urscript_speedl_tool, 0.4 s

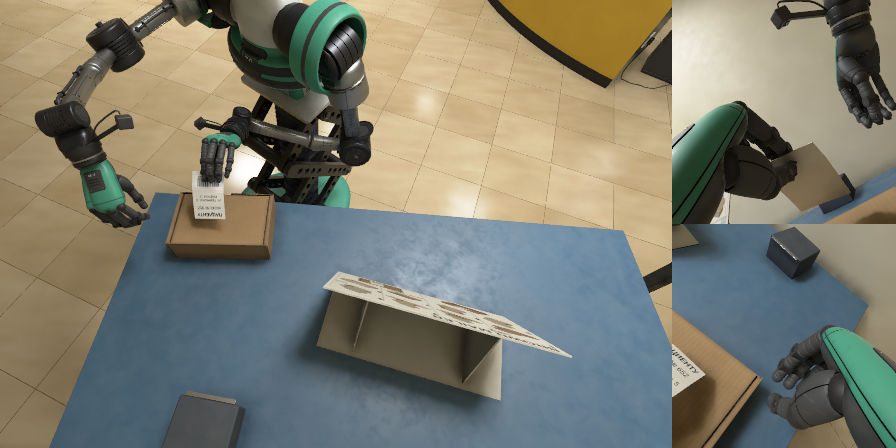R -397 670 435, 21 96 18, 20 14 -97, 12, tips 15 33 124, 21 60 126, 4 60 126, -12 61 122, -28 63 110. L -272 672 533, -11 37 -92, 5 93 37, 0, tips 15 -41 123, 21 -52 126, 5 -53 124, -12 -51 121, -28 -49 109. Base. Camera 1631, 4 85 52, 100 -4 0

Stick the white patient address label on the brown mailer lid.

speedl(in_tool([0.024, 0.005, 0.019, 0.00, 0.00, 0.00]), a=5) # right
rq_move(224) # right
set_thumb([0.000, 0.000, 0.000]) # right
set_index([0.000, 0.000, 0.000]) # right
set_middle([0.000, 0.000, 0.000]) # right
set_ring([0.000, 0.000, 0.000]) # right
set_little([0.000, 0.000, 0.000]) # right
speedl(in_tool([0.002, -0.002, 0.051, -0.02, -0.08, -0.04]), a=5) # left
rq_move(255) # left
set_thumb([0.000, 0.000, 0.000]) # left
set_index([0.000, 0.000, 0.000]) # left
set_middle([0.000, 0.000, 0.000]) # left
set_ring([0.000, 0.000, 0.000]) # left
set_little([0.000, 0.000, 0.000]) # left
set_base([0.000, 0.000, 0.000])
